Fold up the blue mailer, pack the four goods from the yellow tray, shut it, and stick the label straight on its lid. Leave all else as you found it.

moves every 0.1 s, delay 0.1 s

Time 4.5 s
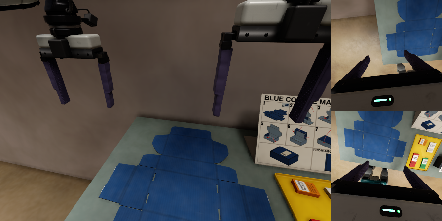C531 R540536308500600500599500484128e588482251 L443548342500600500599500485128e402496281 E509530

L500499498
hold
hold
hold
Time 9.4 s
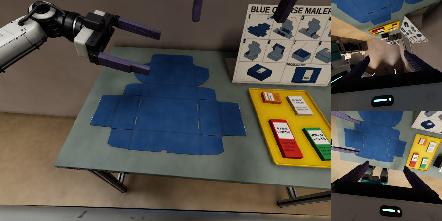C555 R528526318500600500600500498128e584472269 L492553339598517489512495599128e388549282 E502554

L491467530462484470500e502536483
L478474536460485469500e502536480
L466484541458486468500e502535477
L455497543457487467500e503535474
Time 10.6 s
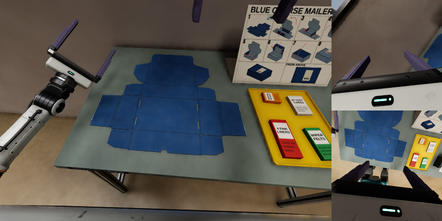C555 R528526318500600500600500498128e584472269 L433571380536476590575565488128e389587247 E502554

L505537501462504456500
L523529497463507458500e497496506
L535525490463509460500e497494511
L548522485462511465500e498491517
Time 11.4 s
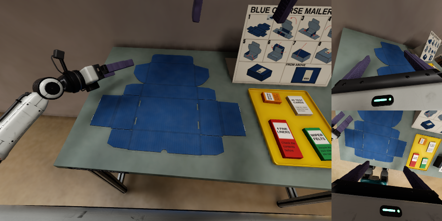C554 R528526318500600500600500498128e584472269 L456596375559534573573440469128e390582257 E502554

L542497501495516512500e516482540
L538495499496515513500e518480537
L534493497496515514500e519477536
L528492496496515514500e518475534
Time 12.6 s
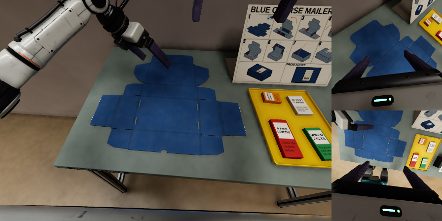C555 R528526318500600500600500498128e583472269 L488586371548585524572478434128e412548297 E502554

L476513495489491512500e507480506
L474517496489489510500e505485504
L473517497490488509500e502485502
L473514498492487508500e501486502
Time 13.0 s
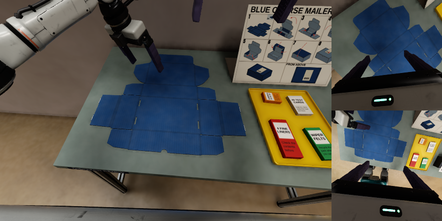C555 R528526318500600500600500498128e583472269 L480589369530594515581483443128e415539300 E502554

L473511498493487507500e500490501
L473509499494488507500e501491501
L474507500494488507500e503491501
L476505500495489506500e502490501
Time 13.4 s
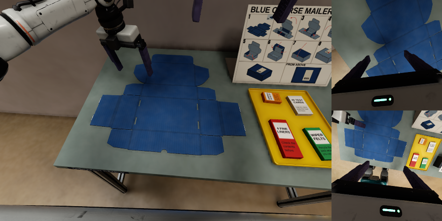C555 R528526318500600500600500498128e584472269 L466596368515599507593488464128e415534300 E502554

L478504499496490506500e500490500
L480501500497491505500e500493500
L482501500498492504500e499495500
Re501499500 L484501500498493504500e500495500
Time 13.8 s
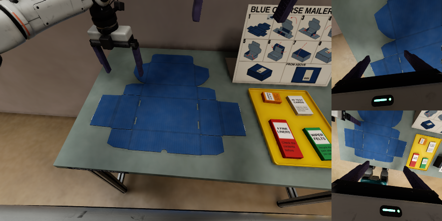C555 R528526318500600500600500498128e583472269 L456597368506600502598494481128e416530301 E502554

L486500501499494503500e501494501
L489500500499495503500
L492499500499496502500
L495500500
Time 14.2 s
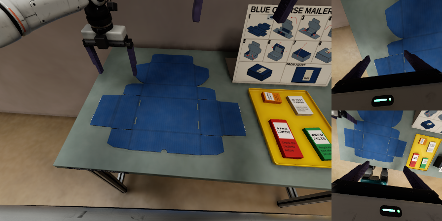C555 R528526318500600500600500498128e583472269 L450598368501600501600499490128e416527300 E502554

L497500500500499501500
hold
L500500500500500500500
hold
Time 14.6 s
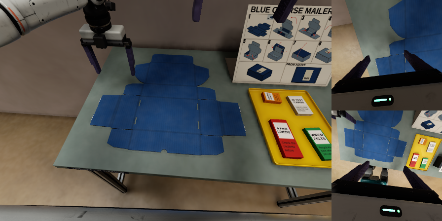C555 R528526318500600500600500498128e583472269 L448597368500600500600500493128e416527300 E502554

hold
R508520511500500500460 L499525499500500500460
R516540523500501500460 L498545498500500500460
R519547528500501500460e511518514 L499534499499500500460
R518545527500501500500e508517513 L500510501
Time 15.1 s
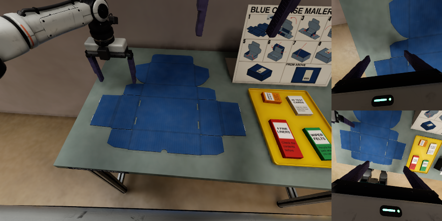C555 R533537325500600500600500497128e586476272 L448610367500600499600500493128e416533300 E502554

R517544525501501500460e507519514 L501500499501500500460
R518545526501501500460e507521514 L500500499501500500460
R518546527500501500460e505522515 L499500500500500500460
R518545527500501500460e503522515 L500500501500500500460
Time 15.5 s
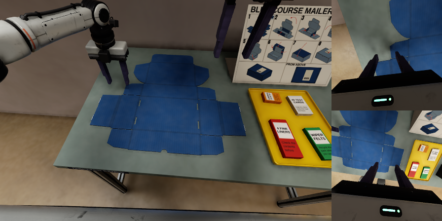C554 R541557336500600499600500496051e589485279 L448610368500600500600500493053e416534300 E502554

R518545526501501500460e502523515 L501500500500500500460
R518545526501501500478 L500500500500500500476
R518545527501501500500e502533516 L500500500
R517545526501501500500e500535516
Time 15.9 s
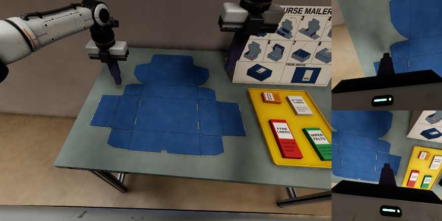C554 R549578348500600499600500494000e590496286 L448610368500600500600500493000e416534300 E502554

R516546524501501500500e496531514
R514548522
R510551516
R505549509e498534508
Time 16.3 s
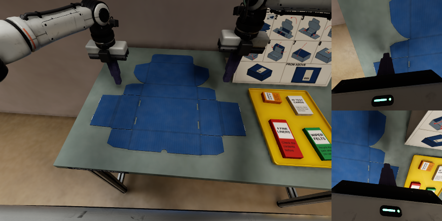C555 R556599358500600499600500493000e588511293 L448610368500600500600500493000e416534300 E502554

R502530504e501522503
R501509501e502506500
hold
hold
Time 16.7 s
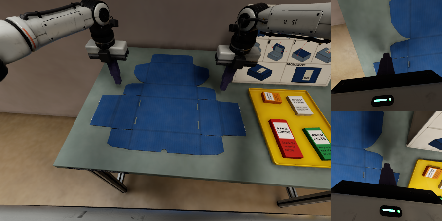C555 R557610360500600500600500493000e587521295 L448610368500600500600500493000e416534300 E502554

R499516500500496500500 L500517500499505500500
R499531500500492500500 L500531499500509500500e504512501
R498527500500493500500 L501527499500506500500
R497513501 L501513500
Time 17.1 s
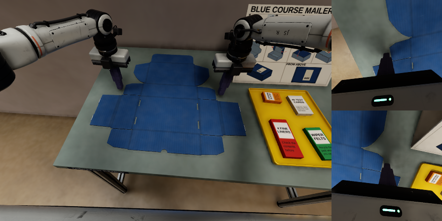C555 R556618359500600500600500501000e586524295 L448618367500600500599500485000e417536300 E502554

R493505501 L507505500
R490503501 L511503500
R491501501 L510501500
R494500501 L508499500
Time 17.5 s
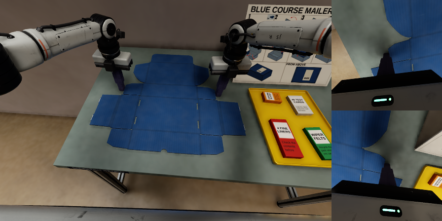C554 R554620360501600500600499502000e585526297 L449620368499600500599501485000e419538301 E502554

R493497499 L506497499
R492496498 L504496497
R490496496 L503496496
R490497496 L502497496501501498500
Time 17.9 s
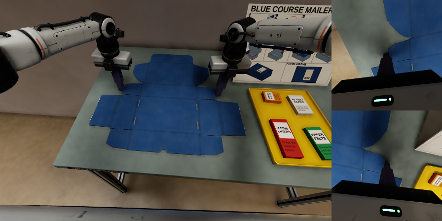C555 R553619359501600500600499501000e584525297 L449619367498600500599502485000e418537301 E502554

R492498498503500502500 L504498498503501498500
R493496500507500502500 L505497499506501497500
R494493501512500502500 L506494499511501496500
R493492500516500501500 L507491500516500496500
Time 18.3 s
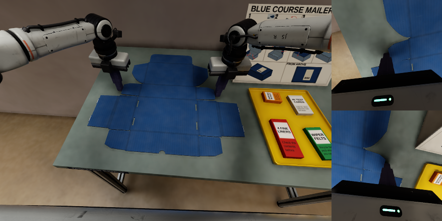C555 R552618359502600507600498501000e587523295 L448618366499600507599502485000e412536299 E502554

R492490499521503501500e523481486 L509490499520497496500
R489489500522506502500e522491487 L511489498522494495500
R486487500514507502500e511500494 L514487497514493495500
R483486500505507502500e500501500 L517486497504493497500
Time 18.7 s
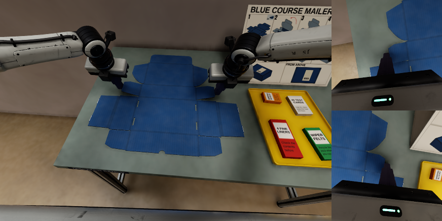C554 R551614359505593536600498493000e597517290 L449614366501593536600502493000e397534292 E502554

R480487501501503503500e494497503 L520487499500498497500
R477490502499498503500 L523490499499503497500
R474494502494496505500 L526495498493504496500
R472499502488496508500 L528499498487504495500
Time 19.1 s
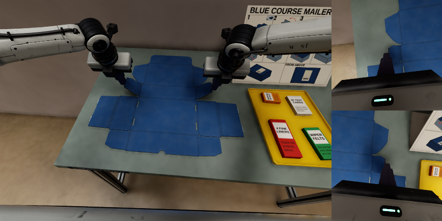C554 R546607360506593536599498489000e595515291 L454607367500593536600501496000e398531293 E502554

R473505502485497510500 L528503498484503493500
R477499502485498513500 L523499498483502490500
R477499501484498515500 L522499497482502489500
R478502502485497515500 L521502498483503488500
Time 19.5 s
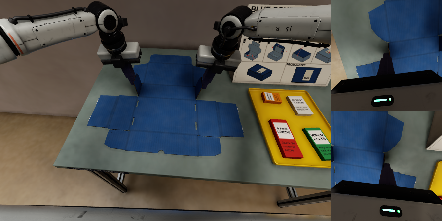C554 R535607360489598514599513492000e589520294 L466607365513598511599487493000e409533298 E502554

R478506502491498515500 L522506499489502487500
R479509502498499514500 L521509499496500486500
R482512501502500513500 L518512498499500487500
R485514501502500512500 L515514499500500488500
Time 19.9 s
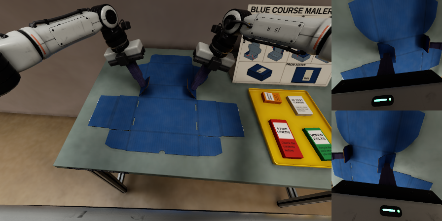C555 R525610360467594502594533493000e585530296 L475610364533594497594466493000e417539300 E502554

R489515501501500508500 L511515500500499492500
R492513501 L508513500
R494510500 L505510500
R496508500500500500500 L504508499
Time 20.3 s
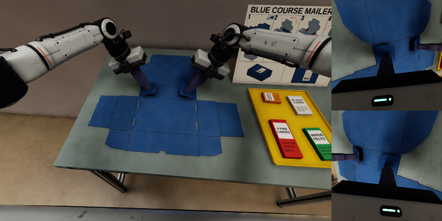C555 R521616361458591503590542493000e587536296 L480616364542591497590458494000e417545299 E502554

R498505500 L502505499500501500500
R500501500 L500501500
R503495500 L497495500e497494501
R506486500500500499500 L493486501500500501500
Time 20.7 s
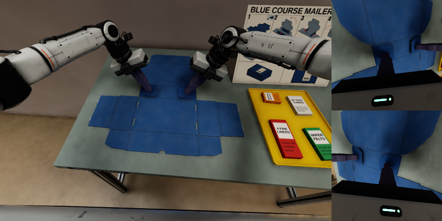C554 R520617360458591503590542493000e586537296 L481617363542591497590458493000e418546299 E502554

R510468500499500493500 L490468501501499507500
R513454499499500487500 L487454501501500513500
R522457497499500484500e494461501 L477456502501500516500
R531468494498500483500e496466498 L468468500501500517500
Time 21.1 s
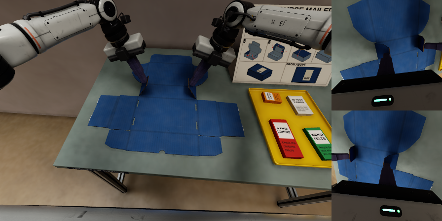C555 R525602360470595503595530493000e586528296 L475602364530595498595470493000e417536300 E502554

R534481481498501488500e515475491 L463482487500499512500
R533493466499501493500 L462493472500498506500
R529499457500502496500 L465499462500498504500
R523502453499502497500 L471502457500499504500e457494477
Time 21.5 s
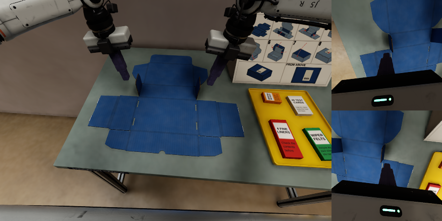C555 R540595350486599502599514491000e593516292 L459595356514599500599486495000e407528297 E502554

R516506452498502496500 L477505454499499504500
R510508450498502496500 L482508451499498503500
R507509448499501496500e520493481 L485509451499498503500
R506509448499501496500e518494482 L486510450499498504500
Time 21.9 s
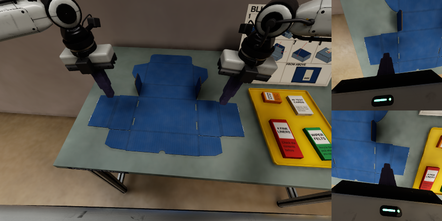C555 R547597328492600502599508488000e608513281 L449597335509600501600491497000e389526286 E502554

R506510449498502497500e516498484 L486510450499498504500
R506513451498502497500e514501486 L487512452499499503500
R505522460499502496500e507505494 L489522461499499503500
R503530471499502496500e500509503 L492531472498498504500
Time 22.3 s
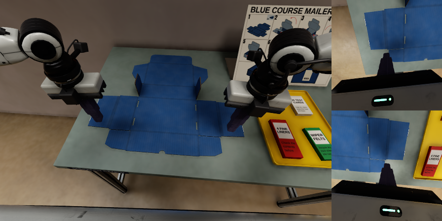C554 R549603306497600501599503485000e615512274 L443603314503600501600497500000e378527275 E502554

R501521485 L496521486
R500507495 L500507496
hold
R500500500
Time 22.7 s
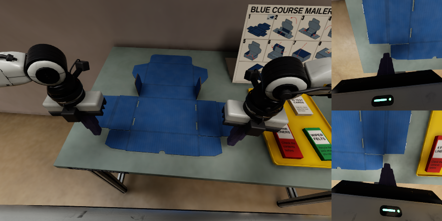C555 R550610300500600501599500484000e615515275 L442610308500600500600500501000e376530273 E502554

R500503501 L500503500
R501516501 L500516500
R501529501 L501529500
R499526501 L501526501
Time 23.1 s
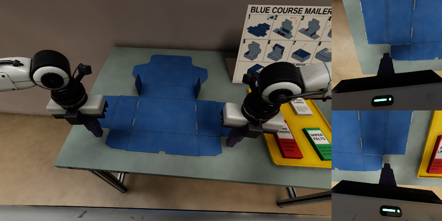C554 R550615300500600500599500484000e615516276 L442615308500600499600500501000e377532274 E502554

R497514501 L502514501
R493505500 L507505499
R489503500 L511502498
R490501500 L508501498
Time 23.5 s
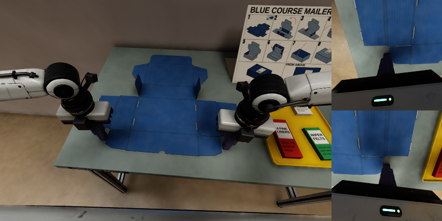C554 R549620301501600500599499484000e612520279 L444620309500600500600500501000e378535276 E502554

R492499500499500502500 L505499499
R492496500497500503500 L505496499497500498500
R493493501494500503500 L505492499493500498500
R493491501489500504500 L506491500488500498500
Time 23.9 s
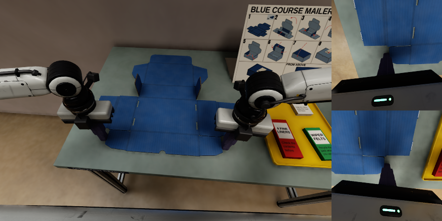C555 R548619300502600496599498484000e611519280 L444619308499600496600502502000e379535277 E502554

R493491501484500505500 L508491500484501498500e515497516
R491490501480497505500 L509490500480504498500e524497523
R489488501479494506500 L511488500478506498500
R486487502486492505500 L514487500485508498500
